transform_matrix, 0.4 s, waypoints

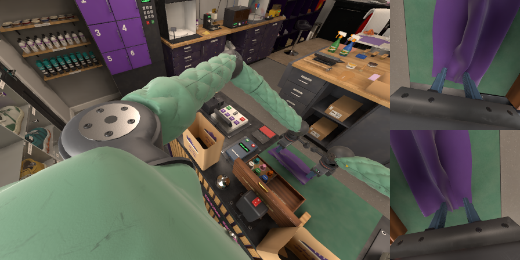R 830 -44 912, 0 1 -100, 100 -7 0, 39. L 833 154 913, 0 1 -100, -100 7 0, 39. Base. Head 55 50. Camera 115 64 1695, 36 53 -77, 82 -57 -1
right matrix: 0.065 0.998 0.003 0.830 0.998 -0.065 0.007 -0.044 0.007 0.002 -1.000 0.912; gripper: 0.039
left matrix: -0.067 -0.998 0.001 0.833 -0.998 0.067 0.006 0.154 -0.006 0.000 -1.000 0.913; gripper: 0.039
base: 0.000 0.000 0.000
head: 0.959 0.872

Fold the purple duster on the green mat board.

right matrix: 0.066 0.998 0.000 0.812 0.998 -0.066 0.005 -0.044 0.005 -0.001 -1.000 0.910; gripper: 0.018
left matrix: -0.067 -0.998 0.003 0.821 -0.998 0.067 0.005 0.154 -0.005 -0.003 -1.000 0.913; gripper: 0.029
base: 0.000 0.001 0.000
